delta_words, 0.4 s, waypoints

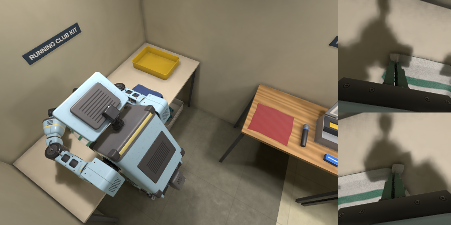R -683 1176 813, -3 100 2, 51 -1 86, 4. L -784 1173 643, -4 100 1, 50 1 87, 4. Base. Camera 1204, 0 83 55, 100 0 0

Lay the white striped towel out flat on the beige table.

R left 2 down 8 near 1 tipnear 1 tipright 2 open 1 L right 1 down 9 away 3 tipnear 1 tipright 2 close 2
